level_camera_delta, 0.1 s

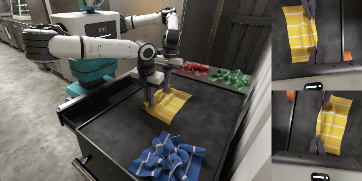R 65 405 549, 14 98 15, 82 -3 -57, 4. L 147 406 667, -9 98 -19, -82 4 57, 4. Base. Camera 1382, 0 53 85, 100 0 0

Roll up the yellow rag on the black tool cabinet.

R500501499500500500502 L501502500500500500496
